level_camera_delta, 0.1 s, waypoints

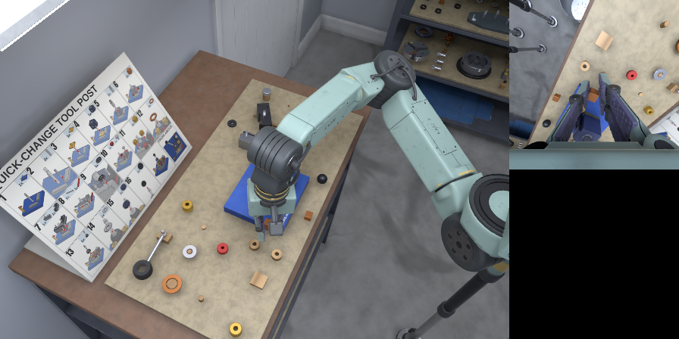R 37 792 437, -1 100 0, -100 -1 -9, 15. Base. Camera 906, 1 80 60, 100 -1 0

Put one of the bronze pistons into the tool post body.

R519486541500446500497 B501500500
